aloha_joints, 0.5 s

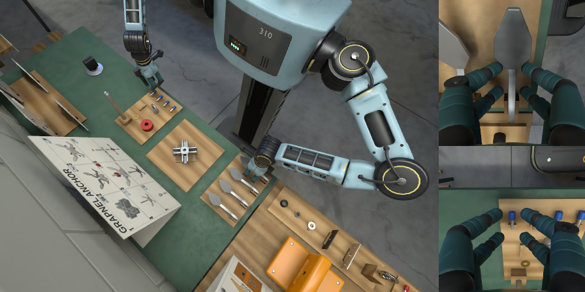R joints 64 102 -104 135 -117 59 131, 252 -368 59, 0 0 -100, 2 100 0, 21, tips 19 -19 131, 19 19 131, -19 19 131, -19 -19 131. L joints 66 64 -112 133 -129 67 -102, 273 205 20, 0 0 -100, -100 2 0, 22, tips 19 19 131, 19 -19 131, -19 -19 131, -19 19 131. Torso joints 760. Base. Camera 561 230 843, -31 -22 -92, -63 77 3
[1.160, 1.119, -1.957, 2.316, -2.257, 1.177, -1.785, 0.20, 0.019, 0.019, 0.131, 0.019, -0.019, 0.131, -0.019, -0.019, 0.131, -0.019, 0.019, 0.131, 1.122, 1.786, -1.823, 2.356, -2.034, 1.031, 2.278, 0.19, 0.019, -0.019, 0.131, 0.019, 0.019, 0.131, -0.019, 0.019, 0.131, -0.019, -0.019, 0.131, 0.760, 0.000, 0.000, 0.000]

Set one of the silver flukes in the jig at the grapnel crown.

[1.161, 1.119, -1.957, 2.316, -2.257, 1.177, -1.785, 0.03, 0.019, 0.010, 0.131, 0.019, -0.008, 0.131, -0.019, -0.009, 0.131, -0.019, 0.009, 0.131, 1.122, 1.786, -1.823, 2.356, -2.035, 1.030, 2.278, 0.19, 0.019, -0.019, 0.131, 0.019, 0.019, 0.131, -0.019, 0.019, 0.131, -0.019, -0.019, 0.131, 0.760, 0.000, 0.000, 0.000]
